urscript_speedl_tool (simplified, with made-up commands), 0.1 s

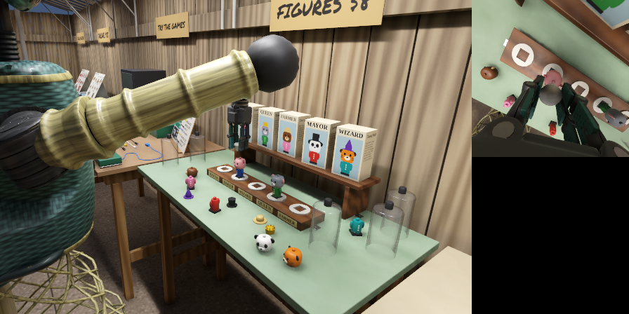R 16 333 1149, -1 100 0, 78 1 -62, 34. Base. Camera 505, 1 32 95, 100 -2 0

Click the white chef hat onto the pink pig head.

speedl(in_tool([0.020, 0.012, 0.048, 0.00, 0.00, 0.00]), a=5)
rq_move(197)
set_base([0.000, 0.000, 0.00])
